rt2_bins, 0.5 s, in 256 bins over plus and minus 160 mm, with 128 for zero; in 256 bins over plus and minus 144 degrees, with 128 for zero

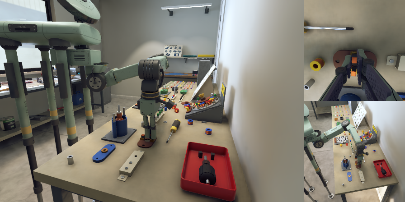R 528 -384 41, 3 8 -100, -35 -93 -9, 10. Base. Camera 509 -975 331, 3 96 -26, 100 -3 1

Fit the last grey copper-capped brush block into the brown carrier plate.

0 131 129 122 125 129 128 238 128 128 128
